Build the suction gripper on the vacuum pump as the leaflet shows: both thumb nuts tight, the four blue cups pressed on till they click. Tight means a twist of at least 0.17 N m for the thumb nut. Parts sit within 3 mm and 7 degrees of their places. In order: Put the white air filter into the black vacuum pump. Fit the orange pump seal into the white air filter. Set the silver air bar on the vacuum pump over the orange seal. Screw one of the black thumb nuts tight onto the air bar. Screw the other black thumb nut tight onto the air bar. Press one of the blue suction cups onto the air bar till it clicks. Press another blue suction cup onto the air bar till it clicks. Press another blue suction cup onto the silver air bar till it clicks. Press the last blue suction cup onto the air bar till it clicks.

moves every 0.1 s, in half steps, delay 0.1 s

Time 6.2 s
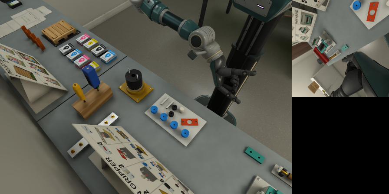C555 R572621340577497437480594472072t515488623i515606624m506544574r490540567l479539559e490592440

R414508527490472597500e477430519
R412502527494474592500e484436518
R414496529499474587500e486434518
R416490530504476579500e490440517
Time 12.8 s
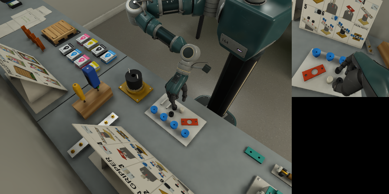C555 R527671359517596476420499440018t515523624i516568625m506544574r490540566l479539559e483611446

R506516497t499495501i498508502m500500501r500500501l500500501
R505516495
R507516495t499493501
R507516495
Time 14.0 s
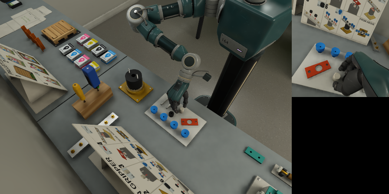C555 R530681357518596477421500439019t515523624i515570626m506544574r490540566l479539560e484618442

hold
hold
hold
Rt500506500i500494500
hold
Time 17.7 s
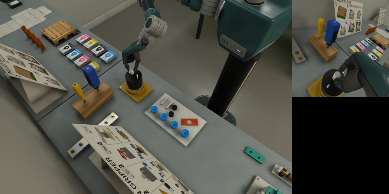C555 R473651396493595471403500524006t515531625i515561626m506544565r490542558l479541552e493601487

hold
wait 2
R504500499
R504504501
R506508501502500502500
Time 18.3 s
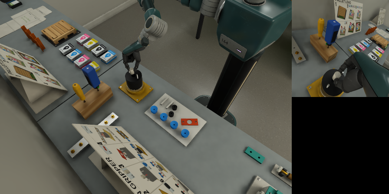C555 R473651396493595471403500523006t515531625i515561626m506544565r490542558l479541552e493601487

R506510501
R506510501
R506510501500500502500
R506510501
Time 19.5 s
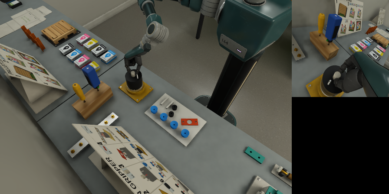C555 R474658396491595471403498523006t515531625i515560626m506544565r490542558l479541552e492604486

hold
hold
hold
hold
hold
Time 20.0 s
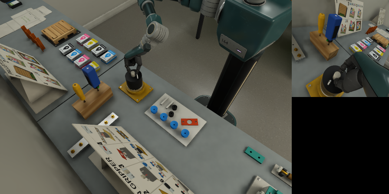C555 R474658397491595471403498523006t515531625i515560626m506544565r490542558l479541552e492604486

hold
R504500502
R504504502498500502500
R504508502
R504510502498500502500
R503512504498500500500
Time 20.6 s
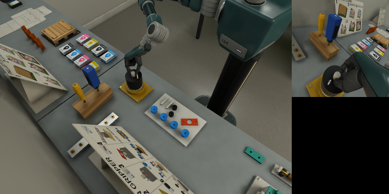C555 R474658397490595470403497523006t515531625i515560626m506544565r490542558l479541552e493604487

R501512504496502499500
R502498500500500500500
hold
hold
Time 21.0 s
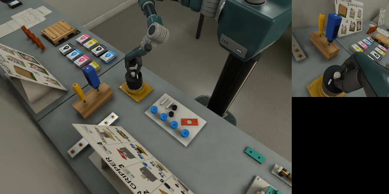C555 R474659396490595469403497523006t514530625i516560626m506544565r490542558l479541552e493605487

hold
R504500502500502500500
hold
hold
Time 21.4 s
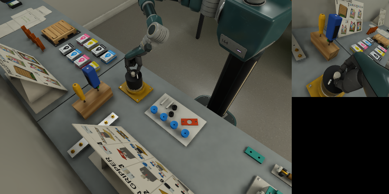C555 R474658396490595470403497523007t514530625i516560626m506544565r490542558l479541552e493604487

R503502504496502498500
R503506506492502499500
R501508508490502499500
R501512508492500499500t503508498r499501499
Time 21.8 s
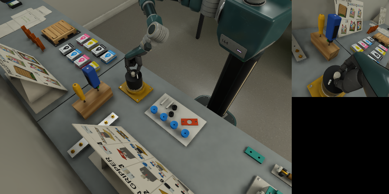C555 R474658396490594467403498523006t514530625i516560626m506544565r490542558l479541552e493605488

R502498500502500500500
R504498501
R504498501502502498500
hold
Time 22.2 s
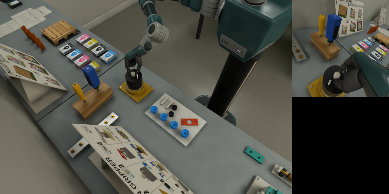C555 R474658396490594467403498522007t515530625i516559626m506544565r490542557l478541552e494605488

hold
hold
R503500504
R503502504496502499500
R503504506492502501500
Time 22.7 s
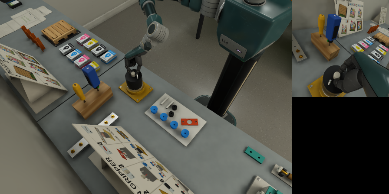C555 R474658397491594466403498523007t515530625i516559626m506544565r490542557l478541552e494605489

R503508508488502500500
R503512510486502500500
R503512510488502498500
R502500500504500501500
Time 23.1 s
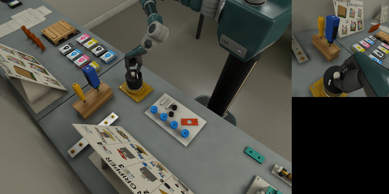C555 R474658396489591460403498523007t515530625i516559626m506544565r490542557l478541552e496606492

hold
hold
R504500502498502498500
R502500502
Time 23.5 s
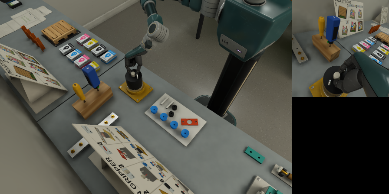C555 R474658396489592462402497522007t515529625i516559626m506544565r490542557l478541552e495606491

R502500502
R502500502498502500500
R501502504494502499500
R501506506488502498500
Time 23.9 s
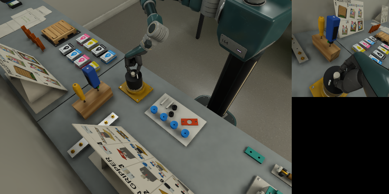C555 R474658396490592461403498522007t515529625i516559626m506544565r490542557l478541552e495606491

R501510508484502498500
R501514510482502498500
R501516510484502498500
R502500500502500500500
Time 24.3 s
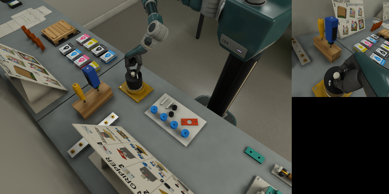C555 R474658396489587453402500522007t515529625i516558626m506544565r490542557l478541552e498607496

R502498500504502499500t501510497i501493497
R502500500
hold
hold
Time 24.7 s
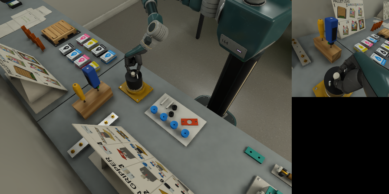C555 R474658396489587453403500522007t514528625i517558625m506544565r490542557l478541552e498607496

hold
R502500502500494498500
R502500502502488498500
R502498502504478499500
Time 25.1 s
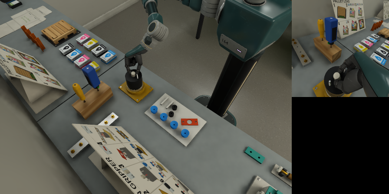C555 R474658396490587452402501521007t514529624i517558625m506544565r490542557l478541552e498607496

R500498502508470499500
R500496500510464501500
R500496498510462501500
R500496498510464501500t502508499i500494498
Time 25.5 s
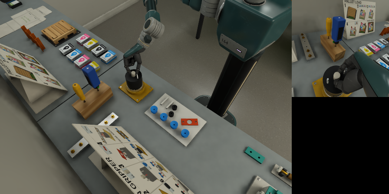C555 R474658397499590456400501503007t515529624i517559625m506544565r490542557l478541552e501606500

R500498498510468501500i500492498
R502498498512468504500
R502500496513468506500
R502502496515466508500t500507498
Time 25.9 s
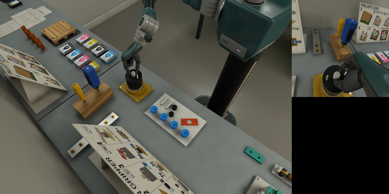C555 R474658397508593464402500479007t516530625i515560626m506544565r490542557l478541552e503606502

R502502496515466508500
R502502496515466506500
R504502497513468506500
R504502497511472505500
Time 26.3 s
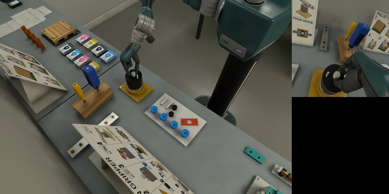C555 R474659397511597477410500457006t516531624i515560626m506544565r490542557l478541552e502605501

R504500499507480505500t499506499
R504500499504490502500
hold
hold
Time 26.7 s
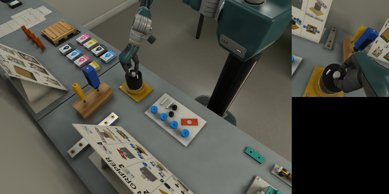C555 R474659397511598484417500444006t516531625i515561626m506544565r490542557l478541552e502605500

hold
R503502504t499506498i502490497
R505506507
R505504505502500500500
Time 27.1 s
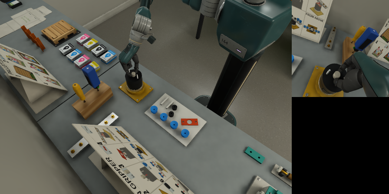C555 R473659397511598484417500444006t515531625i516561626m506544565r490542557l478541552e502605500

R506504503
hold
hold
Rt499503499i501492498
R506502503t499501500i500497500
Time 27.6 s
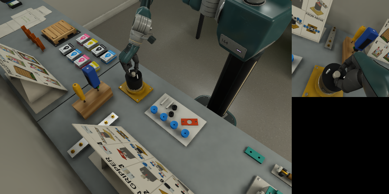C555 R473659397510598484417499444005t515532624i516561626m506544565r490542557l478541552e502605501

R506500503t500499500i500501500
Ri500501500
R504496501t501497500i500501499
R504492499t501497500i500502499
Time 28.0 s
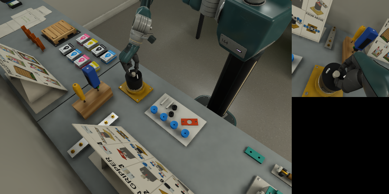C555 R474659397510598484417500444007t515531624i516563627m506544565r490542557l478541552e502605501

R504480497t500494500i499506499m500500501r500499501l500500501
R511472491500496500500t500489500i500512499m500501504r500500503l500500503e500488498
R538482469502484502500t500488500i500512499m500500504r500500504l500499503e488486486
R568502444503474506500t500492500i500507500m500500506r500499504l500500503
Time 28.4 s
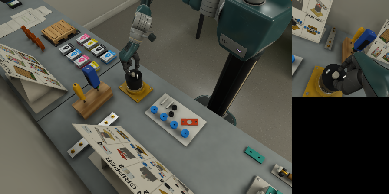C555 R474656397511598485418500443017t515525624i515570626m506544566r490542559l478541553e502604501

R588520429503466506500m500499505r500500503l500500502
R593524423503464506500m500499504r500500502
R594528423503462506500m500500503r500500502l500500502
R594528423503464506500e459502412
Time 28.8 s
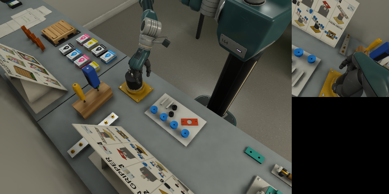C555 R489659384510599489432499427028t515517624i515577625m506544573r490542563l478541557e495603490

R596530424503464506500m500500501r500500502
R594530425503464506500r500499501l501499501
R594530425503462506500r500499501
R594532425503462506500r500499501
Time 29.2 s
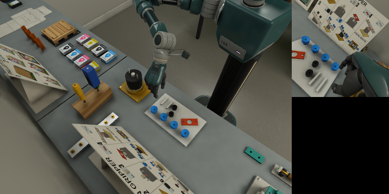C555 R507665369507600494452498412028t515517624i515577626m506544574r490541565l478540558e486604470

R594534425503464506500l501499501
R594536425503464506500
R588536429501464506500
R581536436501466506500
